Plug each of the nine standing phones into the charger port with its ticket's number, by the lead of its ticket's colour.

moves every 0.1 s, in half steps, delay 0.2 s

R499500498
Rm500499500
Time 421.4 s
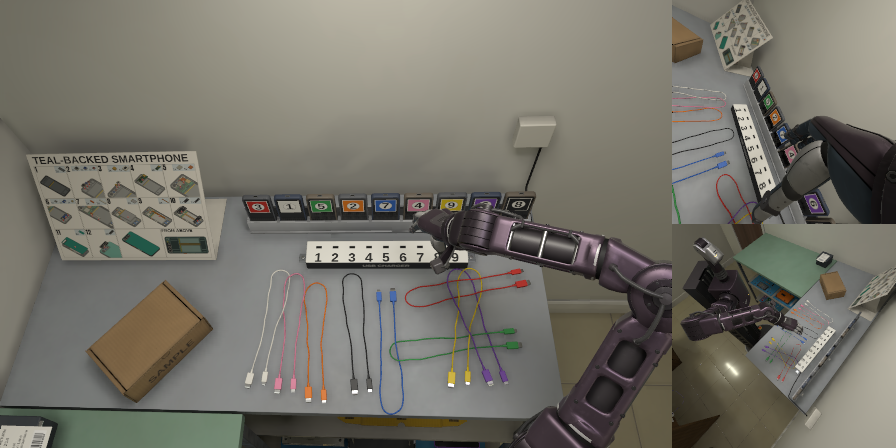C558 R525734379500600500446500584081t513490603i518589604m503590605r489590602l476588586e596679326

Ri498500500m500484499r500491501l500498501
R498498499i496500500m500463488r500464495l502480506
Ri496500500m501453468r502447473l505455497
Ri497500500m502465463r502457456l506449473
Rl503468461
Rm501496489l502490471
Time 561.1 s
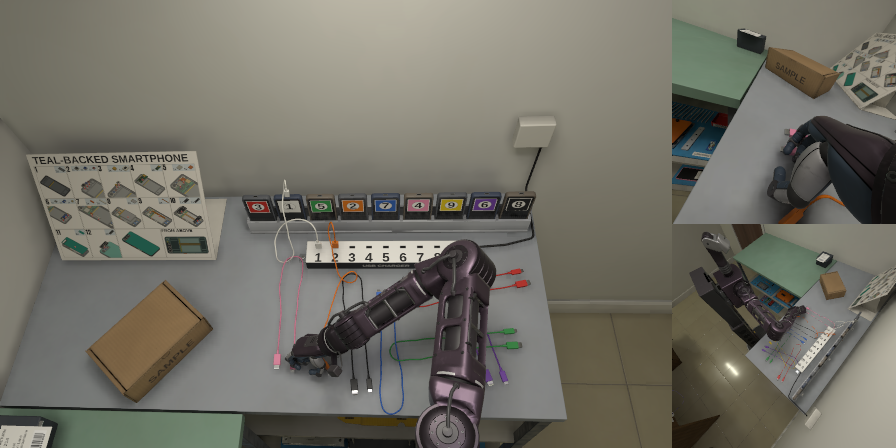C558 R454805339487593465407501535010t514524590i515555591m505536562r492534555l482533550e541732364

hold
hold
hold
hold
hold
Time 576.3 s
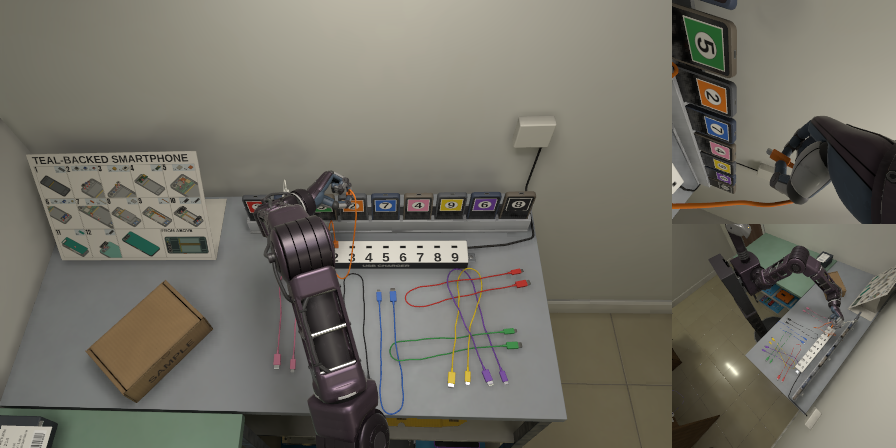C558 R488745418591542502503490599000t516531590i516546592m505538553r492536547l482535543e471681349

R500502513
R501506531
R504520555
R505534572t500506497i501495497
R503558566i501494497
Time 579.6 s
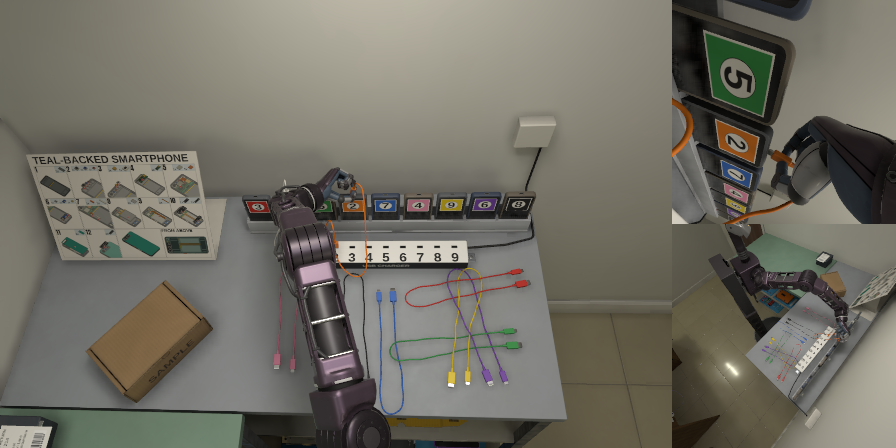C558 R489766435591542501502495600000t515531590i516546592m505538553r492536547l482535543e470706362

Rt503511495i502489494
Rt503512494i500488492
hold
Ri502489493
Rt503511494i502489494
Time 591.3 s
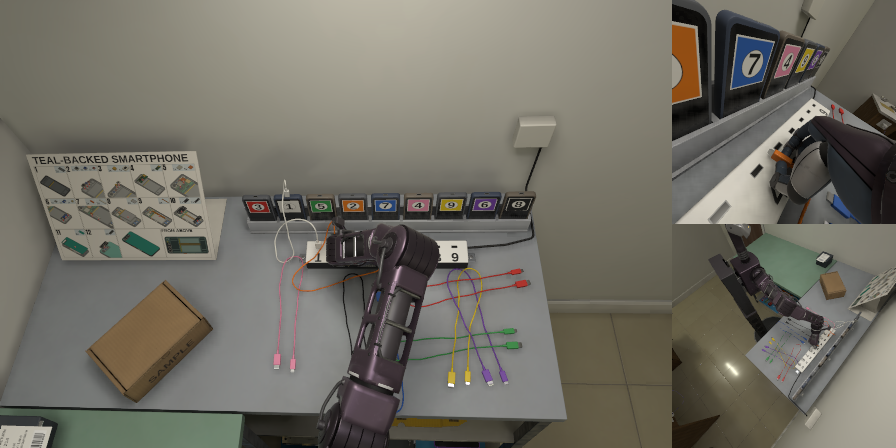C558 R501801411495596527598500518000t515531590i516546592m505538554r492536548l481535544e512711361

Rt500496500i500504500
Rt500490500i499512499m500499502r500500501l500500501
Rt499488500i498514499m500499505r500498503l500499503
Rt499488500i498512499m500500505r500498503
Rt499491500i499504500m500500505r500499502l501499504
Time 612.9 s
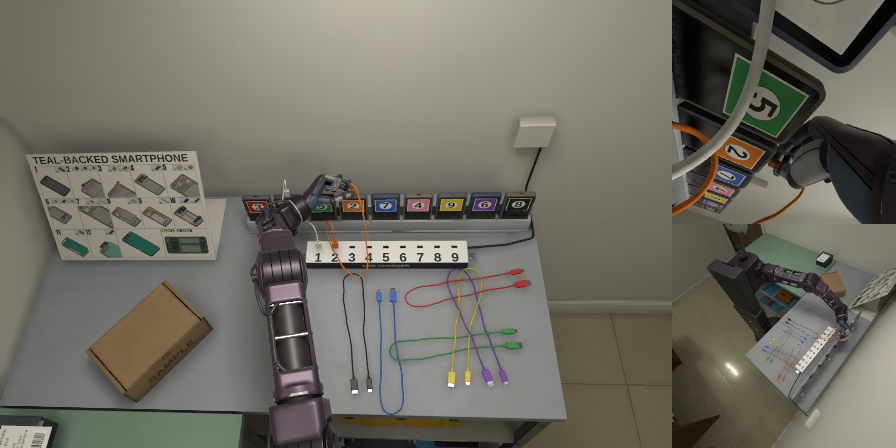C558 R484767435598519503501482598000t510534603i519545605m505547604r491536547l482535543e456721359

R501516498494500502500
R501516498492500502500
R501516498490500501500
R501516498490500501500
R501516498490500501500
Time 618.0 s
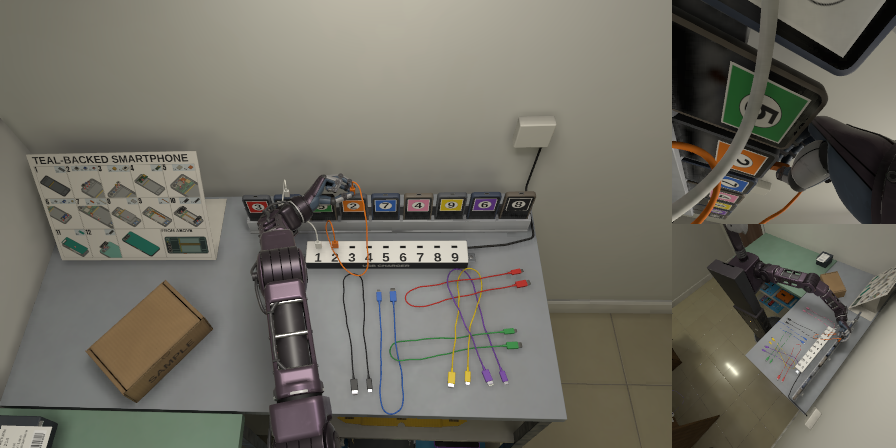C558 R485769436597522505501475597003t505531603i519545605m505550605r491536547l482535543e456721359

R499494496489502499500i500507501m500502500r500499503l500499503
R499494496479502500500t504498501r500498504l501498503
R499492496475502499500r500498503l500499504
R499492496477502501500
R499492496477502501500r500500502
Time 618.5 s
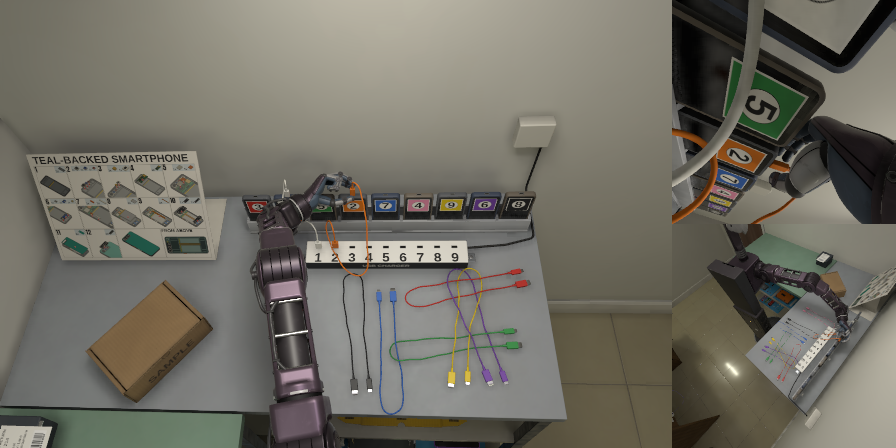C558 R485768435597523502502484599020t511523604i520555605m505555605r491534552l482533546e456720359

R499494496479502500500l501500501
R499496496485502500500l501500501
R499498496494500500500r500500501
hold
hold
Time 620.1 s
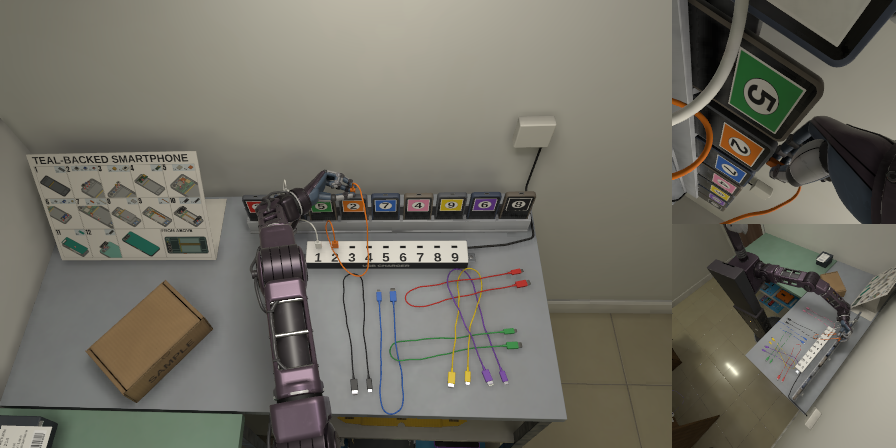C558 R485767436598521497503500600003t512530605i520545606m505546606r491533555l482533550e456719359

R498502492515500500500t511548457i493470481m499474481r500500498l501500498
R498506494515500500500i492470480r500500498
R499508496513500500500r500500498l501501498
R499510496510500499500m498474480r500500498l500500498
R499512496
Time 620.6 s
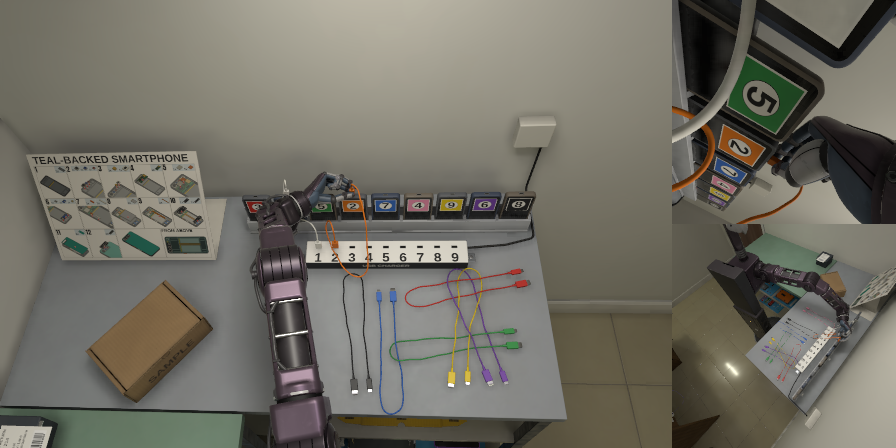C558 R485767435598521499503491600000t512533604i520545606m505546605r492534552l483533547e456719359

R499512498502500501500r500501498l500500498
R499512498
hold
hold
R499512496499500496500r500501499l500501499
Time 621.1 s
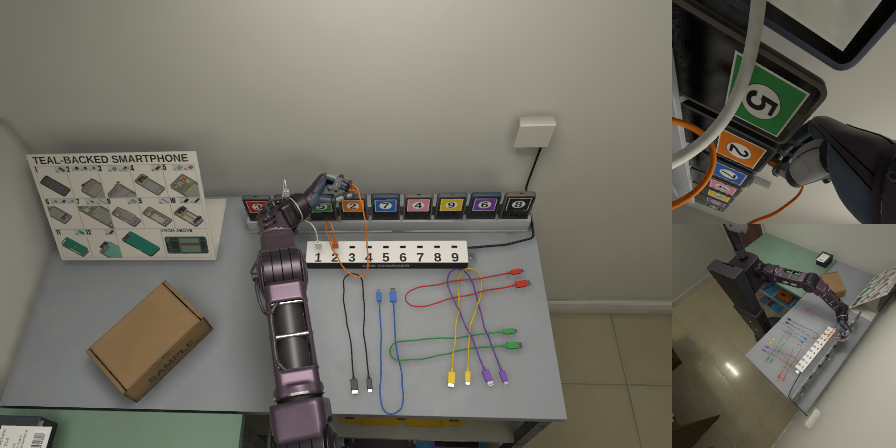C558 R485768435598520500503485599000t511533604i520544606m505546605r492534549l482533544e456721359

R499512496500500494500
R497514497501500491500
R497514497500500494500
Rm498473480r500501499l500501500
R499512496499500502500
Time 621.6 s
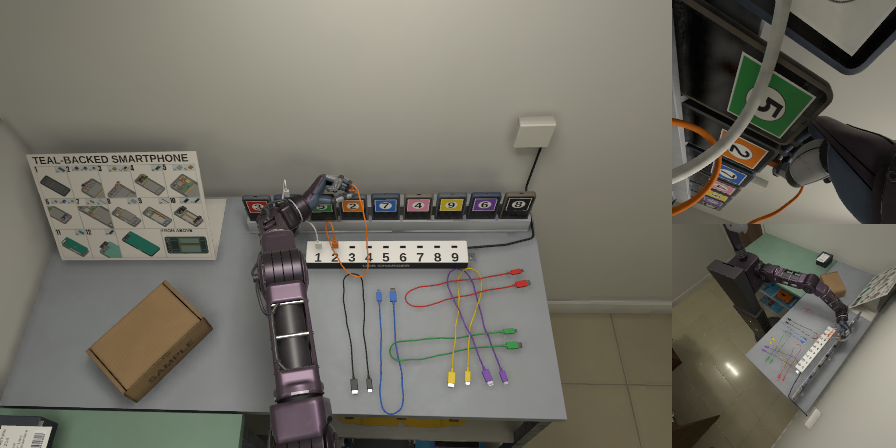C558 R485768435599516500502484599000t511533604i520544605m505546605r492535548l482534543e456723359

hold
hold
R499504498490500503500
R500496500484500503500
R499496498486500502500
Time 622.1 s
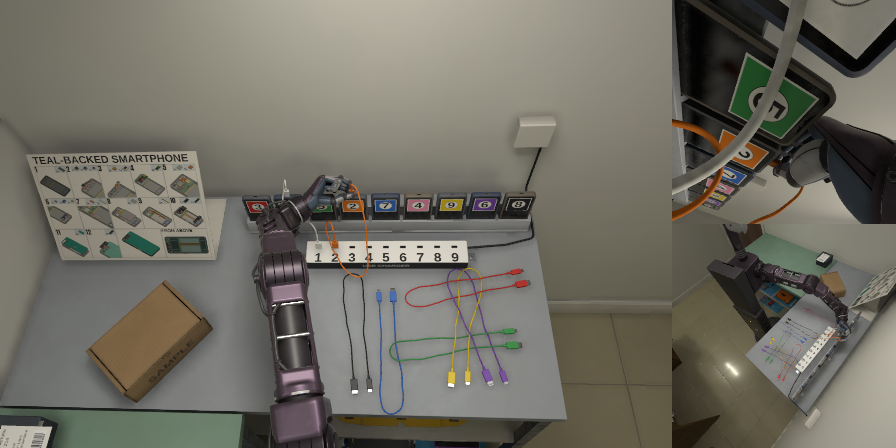C558 R485768435599515500502483599000t510533604i520544605m505547605r492536547l482535543e456724359

hold
R499498496
hold
hold
hold
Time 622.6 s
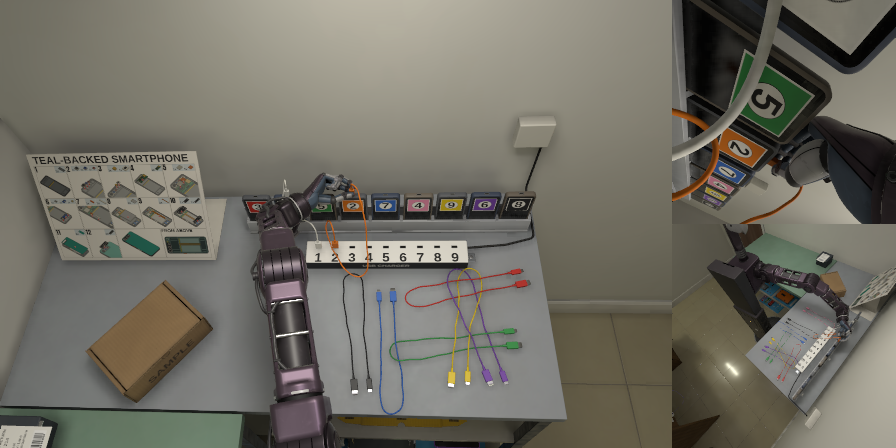C558 R485768435599517499502491600000t512533604i520544606m505546605r492536547l482535543e456721359

hold
hold
R499496496
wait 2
R499496498499502498500
hold
R499498496500500500500
Rt505530484i496484492m499485491
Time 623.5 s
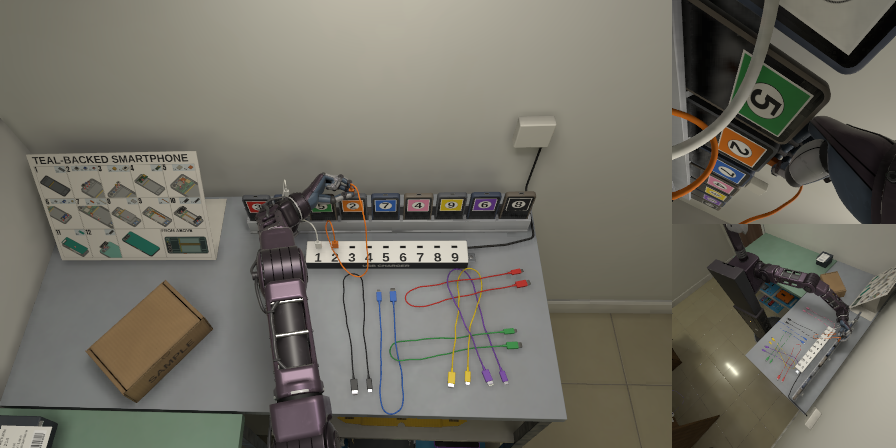C558 R485768435599517499503491600000t512533604i520544606m505546605r492536547l482535543e456721359

Rt501500500i500499500m500499500
R499498498t500498500i500502500m500502500
Rt500497500i501504500m500504500
Rt500492499i500511499m500510499r500500501l500500501
Rt500489499i500512499m500512499r500500503l500500503
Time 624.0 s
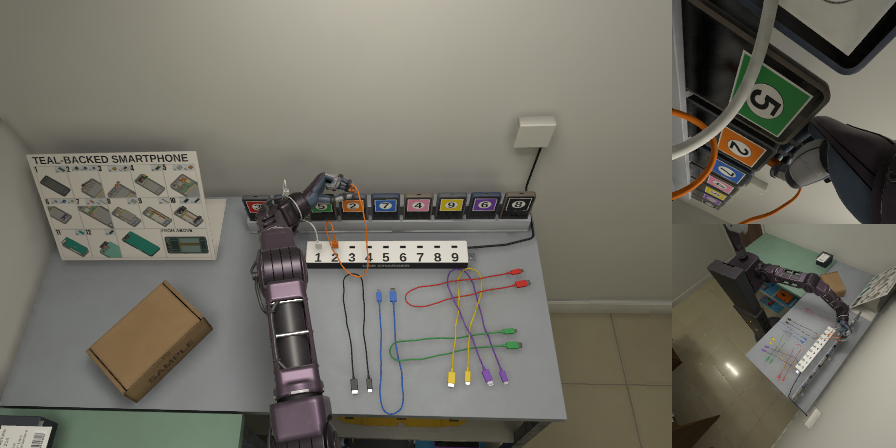C558 R485767435599517499503491600004t513530605i520546606m505547606r492536547l482535543e456721359

Rt500492500i500508500m500507500r500499503l500499503
Rt500497500r500498505l501498505
Rr500499503l501498503
Rr500500503
Rr500500502l500500501
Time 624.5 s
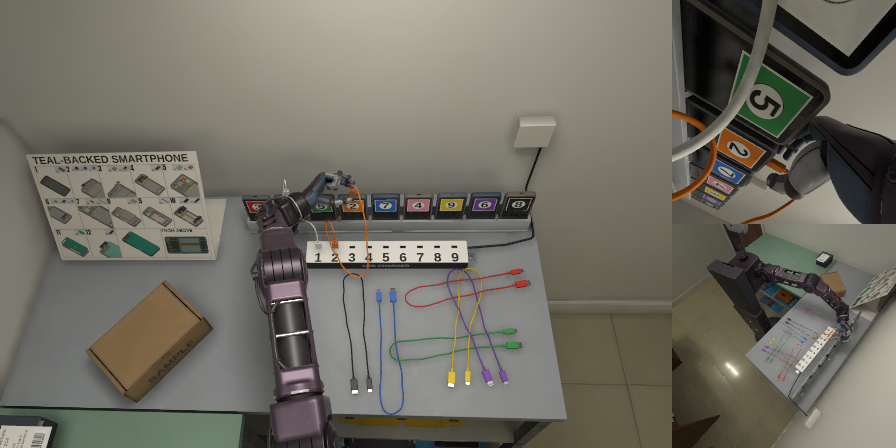C558 R485768436599517499503491600026t513520604i520558605m505558605r492535551l482534546e456721359

Rl500500502
R499496496499500502500
R496494495494500508500r500500501
R494488495490500514500
R493486496486500517500r500499501
R493486496490500514500
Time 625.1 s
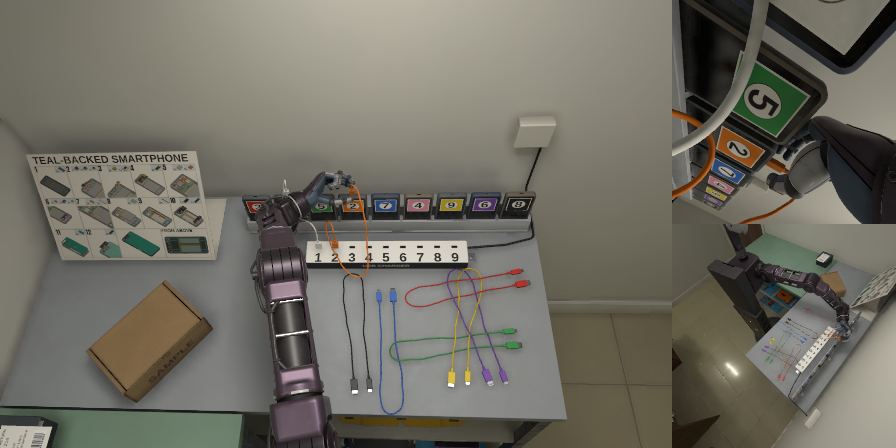C558 R484767435598519499503493600025t513521604i520558606m505558605r492534554l482533550e456720359

R495492497494500508500
hold
hold
hold
R484494496
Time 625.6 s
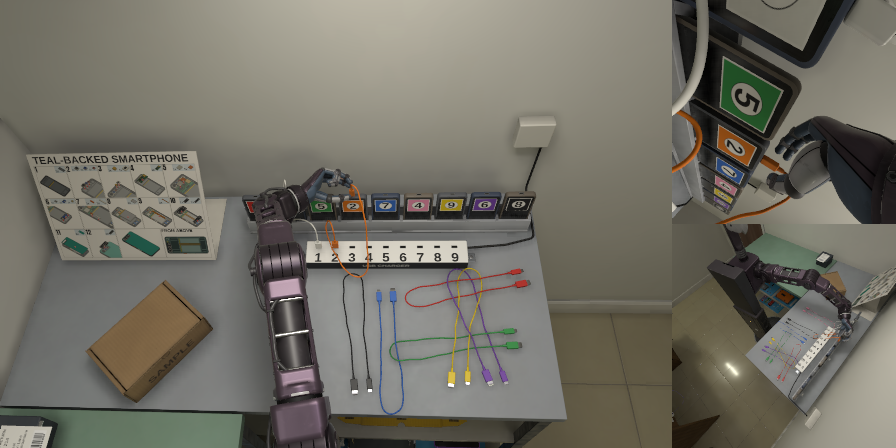C558 R483766435596527497503500600025t513521604i520558606m505558605r492534555l482533550e457715358

R469488493
R458474477e485478492
R459460456e471444482
R470444430e457406463
R484438409e453390448
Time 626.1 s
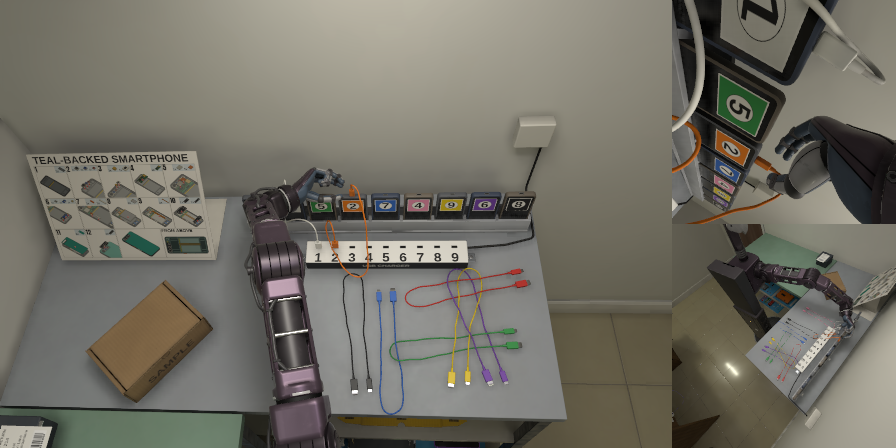C558 R477763433596527497503500600025t513521604i520558606m505558605r492534555l482533550e455714358

R494436399e461392441
R498442404e476408442
R500454425
R501468449
R500484473
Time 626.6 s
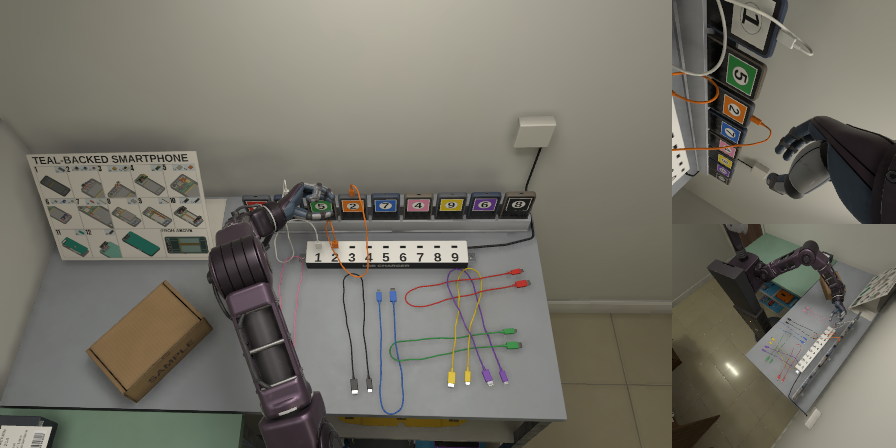C558 R474749413596527498502500600025t513521604i520558606m505558605r492533555l482533550e446689346

hold
R499498496
hold
hold
Rt500500501i500501500m500499500
Rt500493502i499509502m500493497
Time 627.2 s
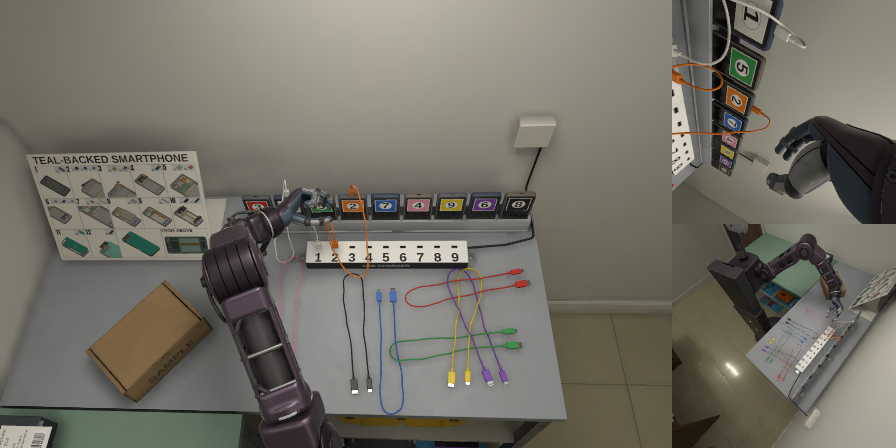C558 R474746408596527497503500600025t513521604i520558606m505558605r492533555l482533550e446683341

Rt500482502i497520501m499484482
Rt500474499i496526498m500480466
Rt500476497i495522496m501487465
Ri495512497m501496477
hold
Rm500500496
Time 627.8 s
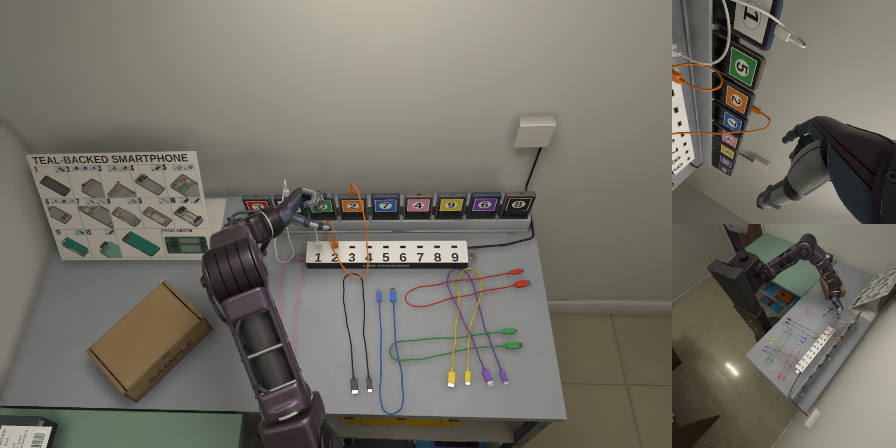C558 R474746408596527497503500600051t512496605i516584605m505537573r492533555l482533550e446683341

hold
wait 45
Rt500508500i499490499
R499496498t501514496i500483490
Rt500516489i500484487
Rt500513488i501490489
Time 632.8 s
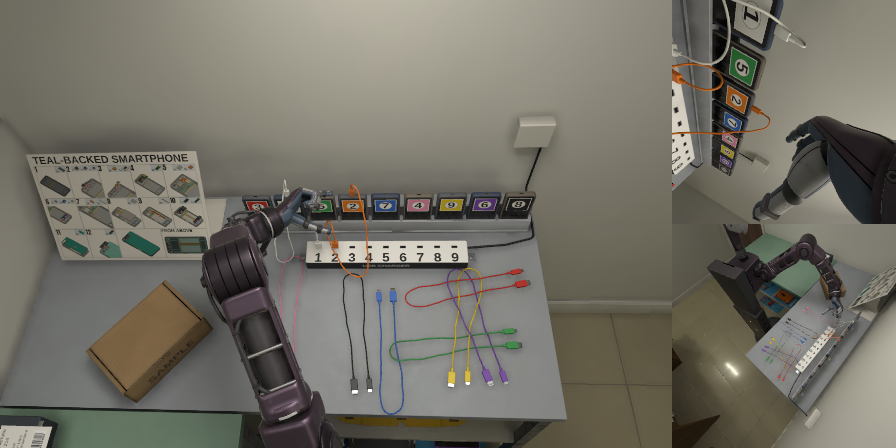C558 R474746408596527497503500600053t513494603i512582604m505537562r492533555l482533550e446683341

Rt500511491i501490496
Rt501511496i501489499
Rt501509498i501489500
Rt501510500i501495500
Rt500503500i500499500
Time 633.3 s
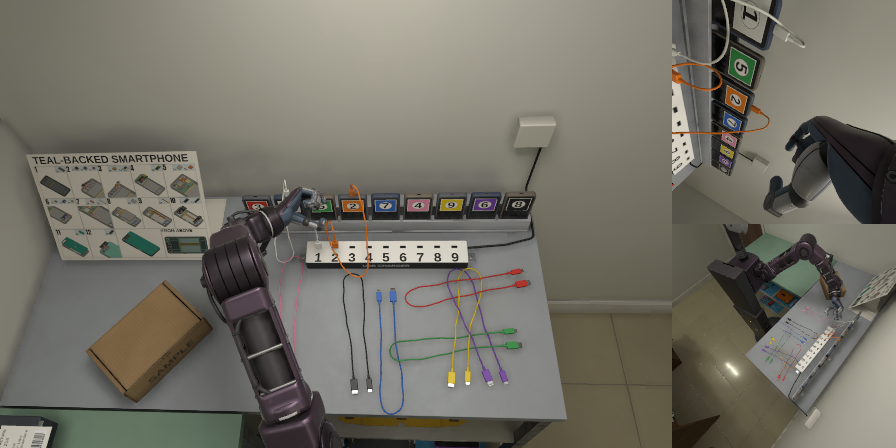C558 R474745408596527497503500600021t514515591i514561592m505537562r492533555l482533550e446682341

Rt500506498i501491496m500500499r500500499l500500499 B499500499
Rt500499500i500498500m500500501r499500500l501500500 B493500490
Rt501502500m500500501l501500500 B482500476
Rt501507498i501494498m500500499r500500499l500500499 B470500459
R515500500t502519491i504483490m500500497r500500498l500500498 B460500446
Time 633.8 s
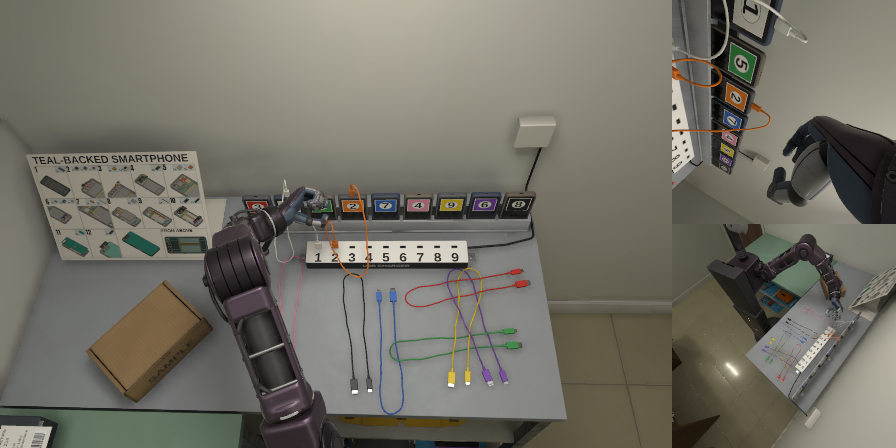C558 R477745408596527495505500600010t514522590i515553591m505536562r492533555l482533550e448682342

Rt500499501i500502501m500500501r500500501l500500501 B451501435
Rm500500502r500500501l500500501 B447502430
Rt499490504i498511505m500500502 B445502426
B449502429
B452502435
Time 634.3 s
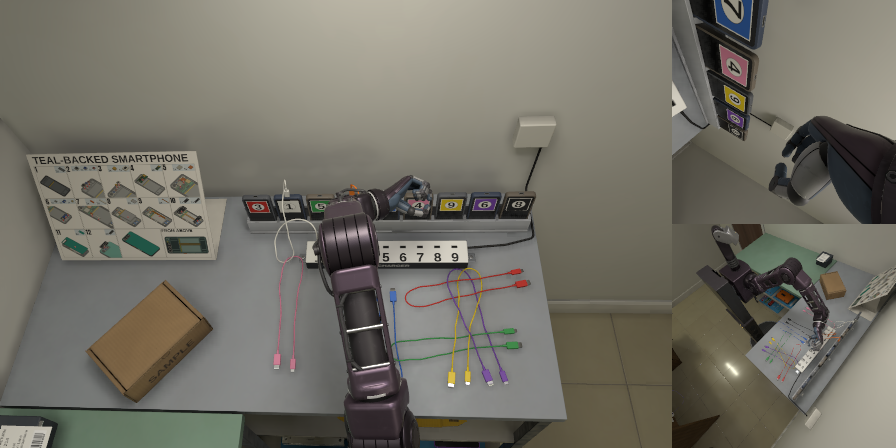C558 R537746410593527474526500596006t515526590i515553591m505536563r492533555l482533550e489682350

B461501447
B469500459
B482500475
hold
hold
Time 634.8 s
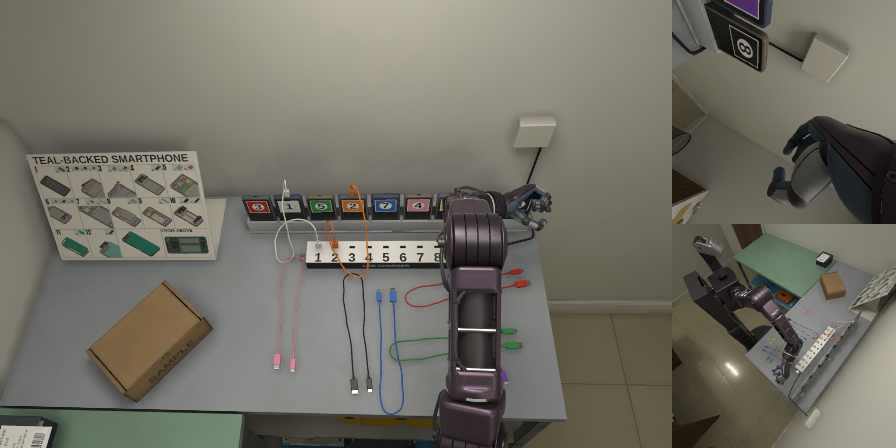C558 R591746398586528457545500589010t514523590i515555592m505536563r492533555l482533550e534682350

hold
hold
hold
hold
hold
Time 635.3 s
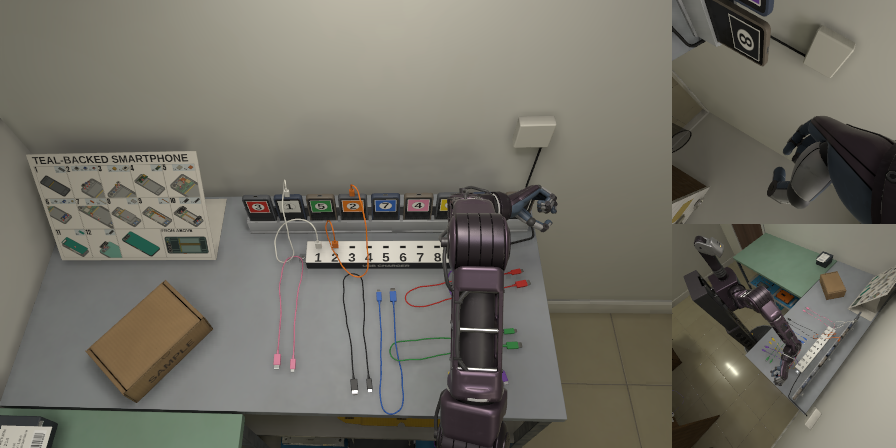C558 R591746398586527456546500589010t514523590i515555592m505536563r492533555l482533550e538683350

hold
R494498508498494501500
R490500522494484502500
R484500543490472503500
R476500560487460504500
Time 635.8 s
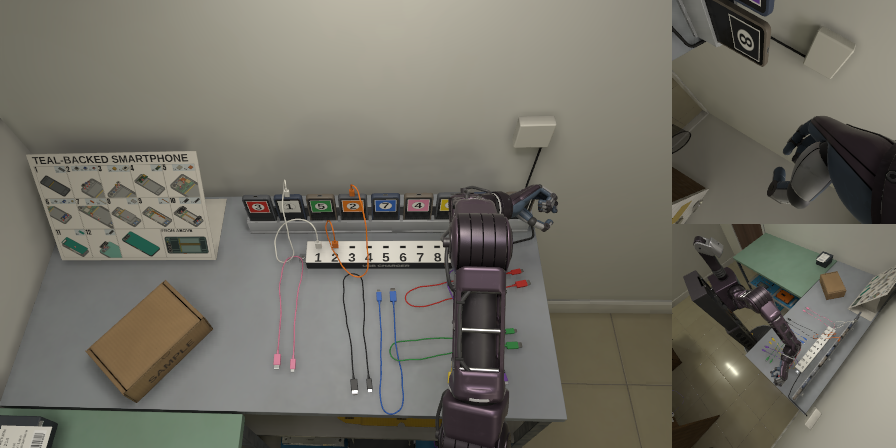C558 R591746399586527457545500589010t514523590i515555592m505536563r492533555l482533550e538683350

R468500573482450503500
R459502577478444503500
R452504575475442501500
R448504570475442501500
R445506565475440499500
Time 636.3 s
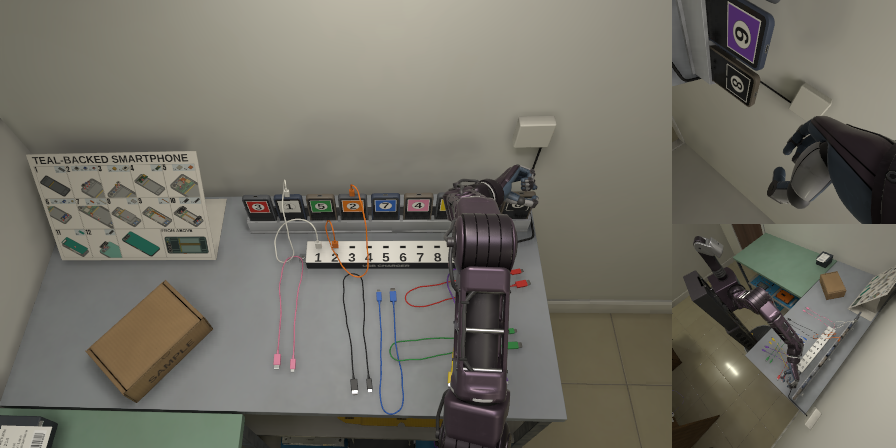C558 R585746417596526488508516598010t514523590i515555592m505536563r492533555l482533550e539683350

R442506557475440499500e504502501
R440508550474442497500
R438508542474444496500
R438510536473444494500
R437512528470442492500
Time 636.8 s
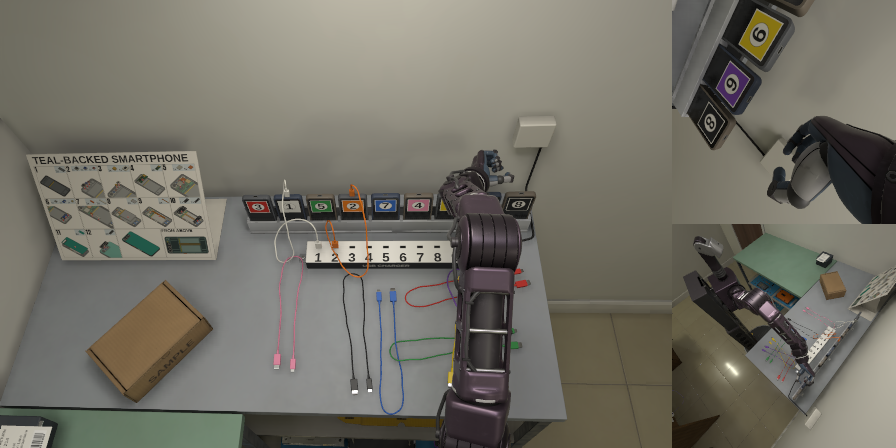C558 R571748433592527529463537585010t514523590i515555592m505536563r492533555l482533550e540682349

R441512520470444490500
R443512513472446490500
R445514504471446488500
R448514499471444488500
R453514491471446486500
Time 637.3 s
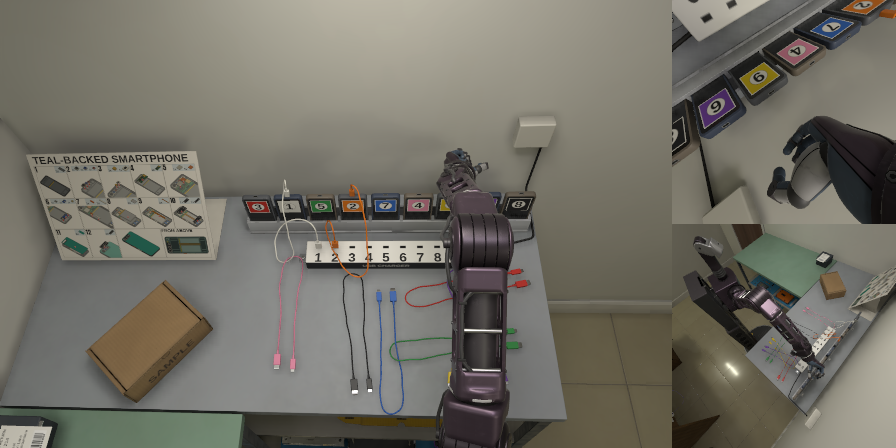C558 R556752440573532561434558549010t514523590i515555592m505536563r492533555l482533550e538682350

R458514486470446484500
R464516480469448482500
R469514474469448482500
R476514470469448482500
R484514467469450480500
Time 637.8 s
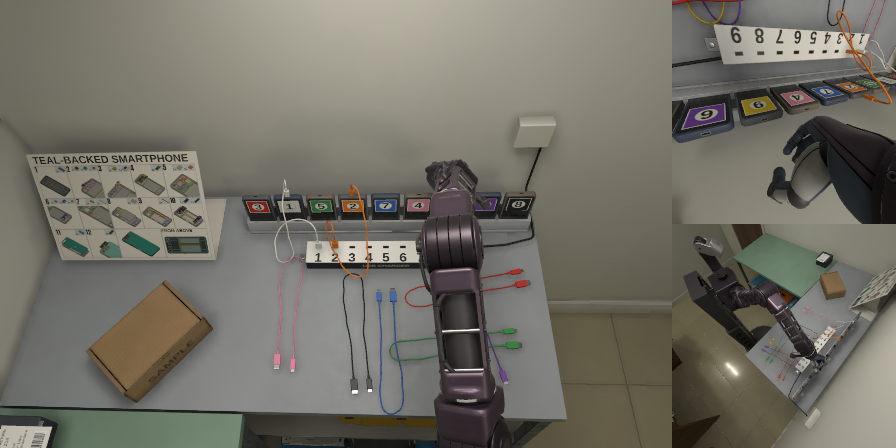C558 R545756438546542579432574500010t514523590i515555592m505536563r492533555l482533550e528683350

R493520462468452478500
R498524461468452476500
R506532458468452476500
R514538456468452476500
R523544453467452475500
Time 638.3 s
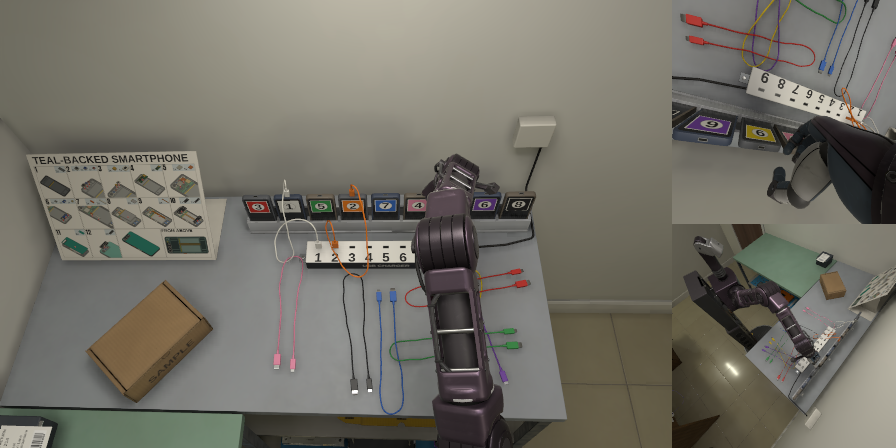C558 R541761430520557579456578455010t514523590i515555592m505536563r492533555l482533550e526684350

R530550453466454473500
R538554455466458471500
R545558455463458469500
R552562453463460467500
R559564455463460467500
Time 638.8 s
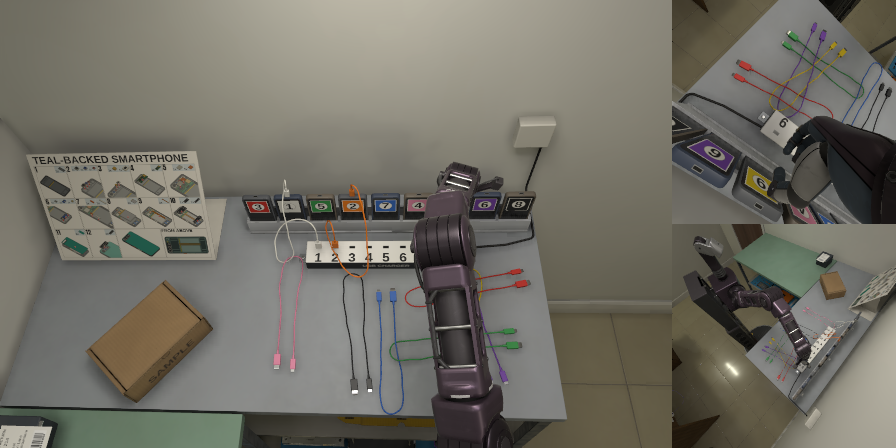C558 R546772420507573567491568427010t514523590i515555592m505536563r492533555l482533550e526689354

R566562457463464467500
R571560457462466466500
R575554458462468464500
R574548463461470462500e515564521
R570548468464474463500e531564520
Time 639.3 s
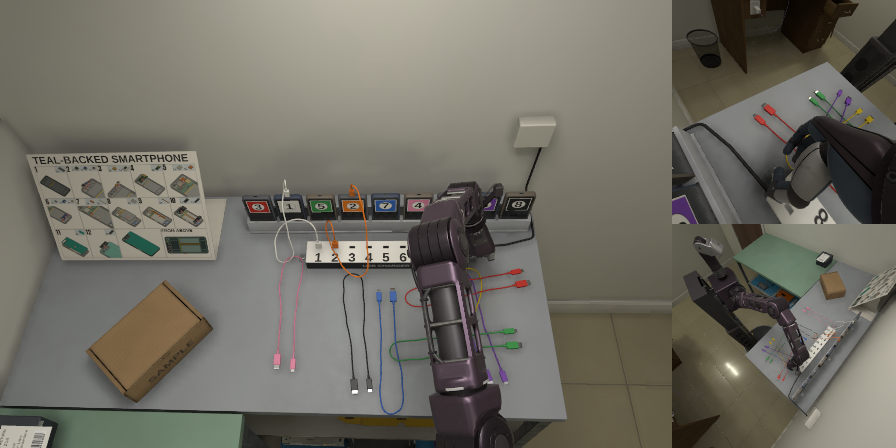C558 R563789408513590541537534413010t514523590i515555592m505536563r492533555l482533550e525702359

R559552475469480468500e536564514
R541550483481488479500e535556510
R520542490e536540508
R505524494499498496500
hold
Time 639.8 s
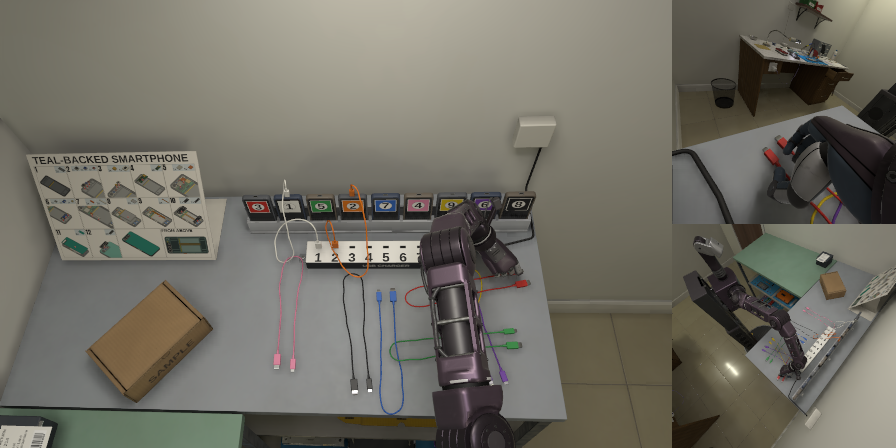C558 R578802401530593521556501417010t514523590i515555592m505536563r492533555l482533550e530717364

hold
hold
hold
R509506495
R519514492501502502500e530512501
R520520492e540514500
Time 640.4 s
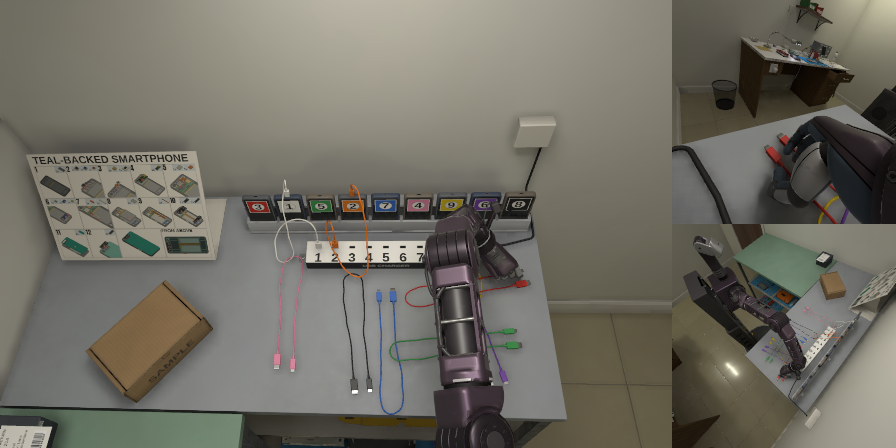C558 R579804401531593521556500417010t514523590i515555592m505536563r492533555l482533550e533719364

R511520496500498500500e534516500
R502514499500494500500e519512500
R497506503500492500500e511508501
R495500504500492500500e508502500
R495500504500492500500e509504501
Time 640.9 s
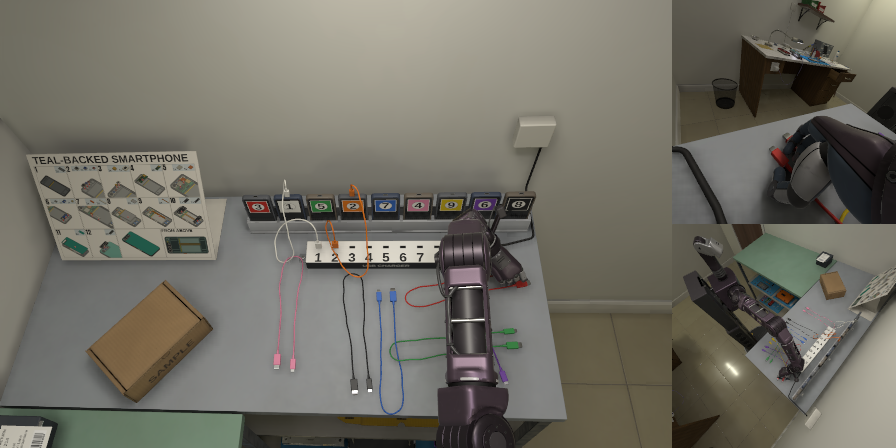C558 R582808401531593521557500418010t514523590i515555591m505536563r492533555l482533550e539722364

R495502504500494500500e510504499
R496504501500494500500e515506500
R498508501
R498512499
R499508498
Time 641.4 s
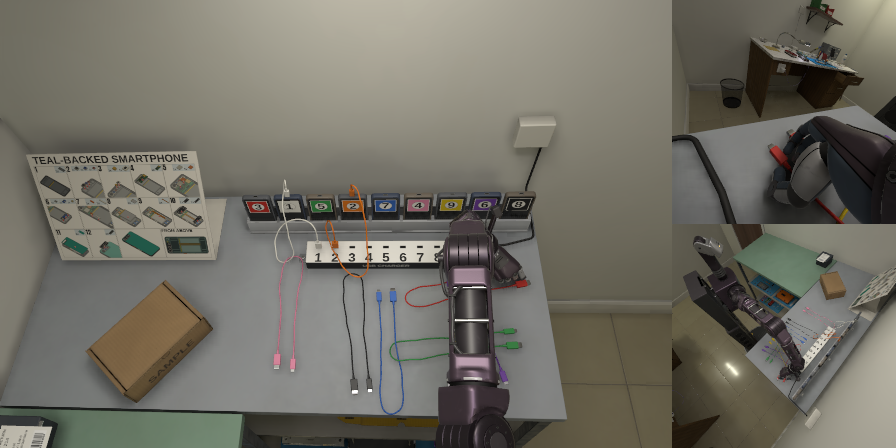C558 R581809402529593523562500421010t514523590i515555592m505536563r492533555l482533550e540722364

Rt500500501
hold
hold
Rt500504501i500496501
hold
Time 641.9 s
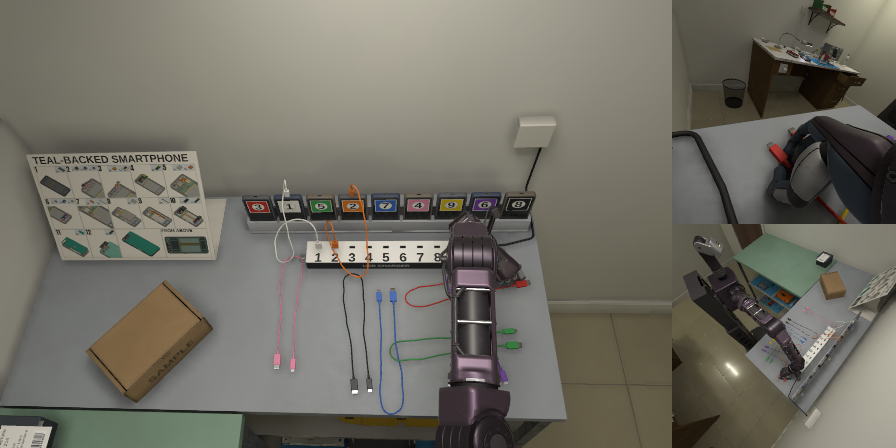C558 R581810402529593523562500422010t515524590i515555591m505536563r492533555l482533550e542723364

Ri500496501
Ri500496501
Rt499502501i500496501
Rt499497501i500498501
Rt499501499i500498499m500500499
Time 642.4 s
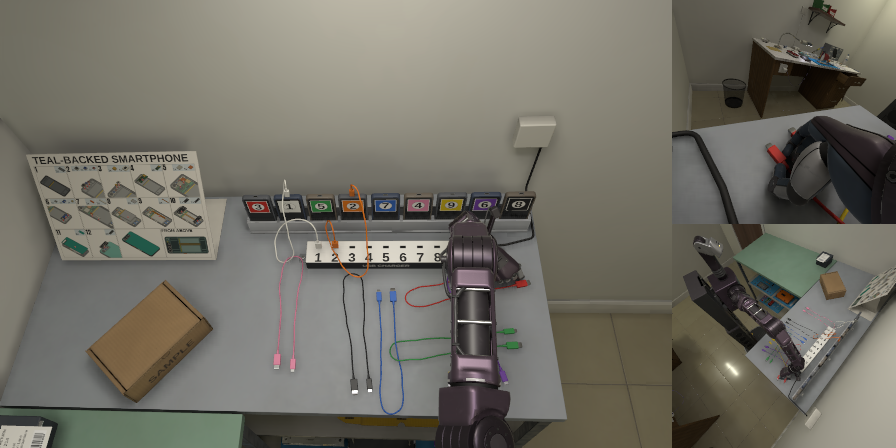C558 R581810402529593523562500422004t515527590i515551591m505536563r492533555l482533550e542723364

Rt500505498i501495497m500500497r500500498l500500498
Rt500508496i501493495l501500498
Ri501493497m500500497r500500497
R501500496t500507498i501494498m500500497l501501498
R501492496r500500498
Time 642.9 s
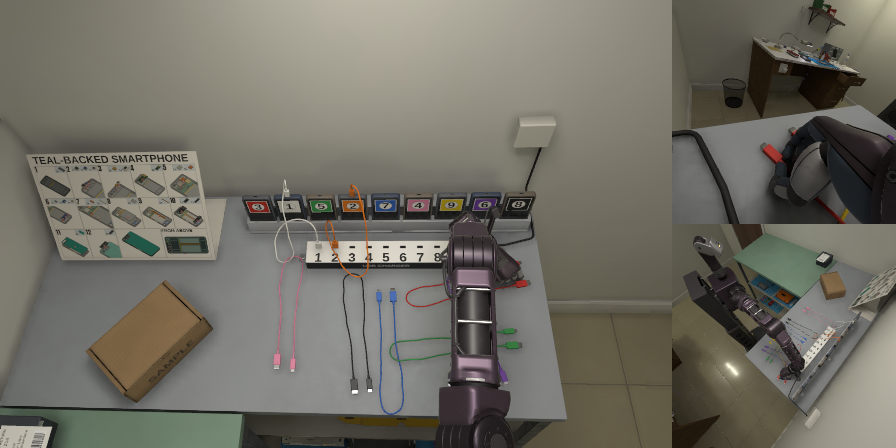C558 R580811402529593523562500422000t516529588i516546589m505536560r492533554l482533549e542723364

R499484496t500507498i501494498m500500497r500500498l500500498e506488498
R499474496t500506498i501494498r500500498l500500498e506480498
R499470496t500503499i501496499m500500497r500500498
R499468496t500502499i500497499r500500498l500500498
R499474498t500503499m500501498r500501498l500501498
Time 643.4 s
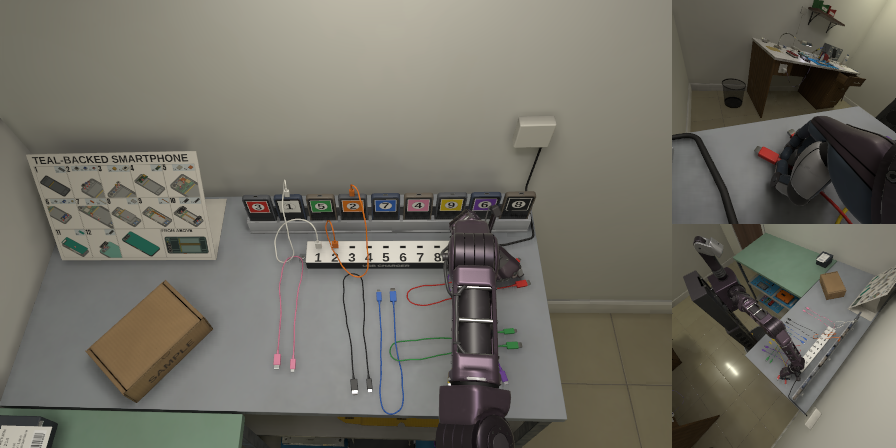C558 R581808402529593523562500422000t515531589i516545590m506536556r492533551l482534546e542721364

Rt500504499i500496499
Rr500501499
Rt500504499i501496499r500501499
Rt500506498i501495497
Ri501495497
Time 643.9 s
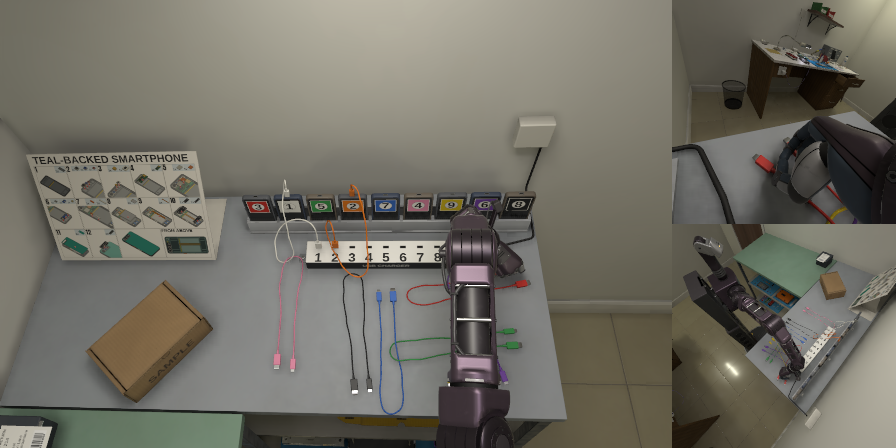C558 R581804402529593523562500422000t515533589i516542591m506537553r492535548l482535543e541717363

R499500498500504500500t500503498i500498498m500500502r500500501l500500501
R499500498500506500500t500497500i499505500m500499506r500499505l501498502
R500502500502508499500t500493501i499510501m500499508l500499504
R498502501502510499500t500492501i499510501l500499503
R498502501500510500500m500500504r500500502
R501502502500510500500r500500502l500500501
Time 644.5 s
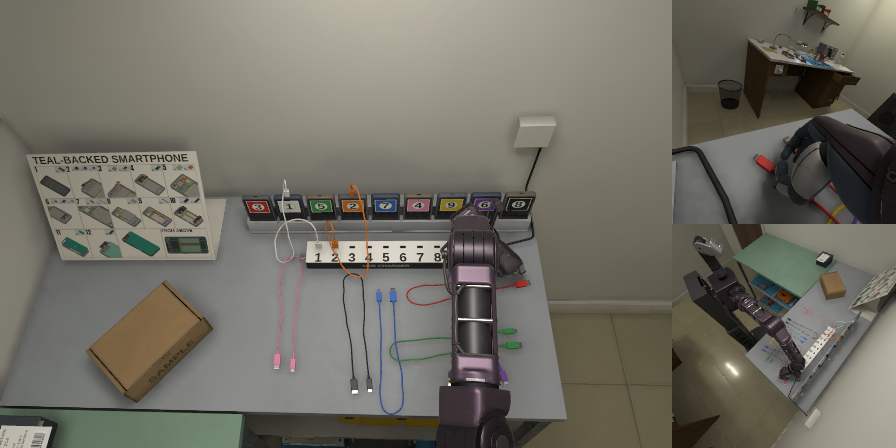C558 R581804402530593522559500419001t515529590i515549591m506536560r492534552l482533546e541718364

R500506500500508500500l500500501
R498512501500508500500r500500502l500500501
R498520499l501500502
R499526498
R501526498l500500501
